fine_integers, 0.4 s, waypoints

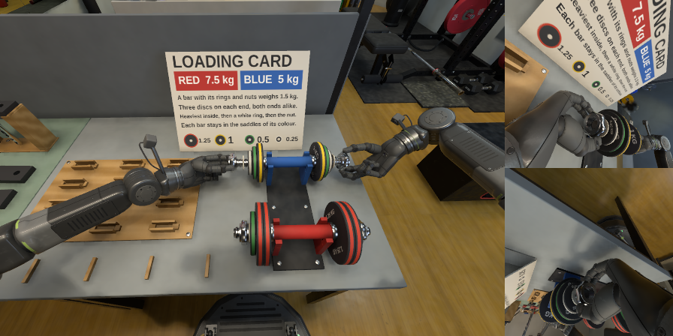R 479 -277 884, 1 100 0, -30 0 -95, 43, tips 16 17 124, 25 74 125, 6 76 125, -10 44 56, -22 42 51. L 475 47 880, 0 -100 0, -83 0 55, 43, tips 16 -16 124, 23 -75 125, 6 -73 125, -10 -43 56, -22 -42 51. Base. Head -2 47. Camera 115 -2 1324, 62 -2 -79, -3 -100 0
47876,-27669,88379,-15580,2451,2353,4295,1617,1724,12431,2472,7393,12545,573,7644,12527,-1014,4352,5563,-2215,4186,5055,47530,4717,88042,14330,-7669,7686,4306,1568,-1605,12424,2315,-7544,12529,594,-7278,12486,-1026,-4275,5559,-2189,-4153,5054,0,0,0,-317,8192

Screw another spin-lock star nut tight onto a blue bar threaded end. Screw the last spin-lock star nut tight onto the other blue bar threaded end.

47865,-28001,88463,-15535,2438,2343,2836,1717,3924,11931,2173,6193,12245,673,6244,12127,-1026,4375,5551,-2176,4187,5047,47437,5007,88128,14294,-7701,7675,2841,1613,-3963,11935,2155,-6188,12272,619,-6441,12268,-1062,-4221,5614,-2117,-4071,5117,0,1,1,-325,8190
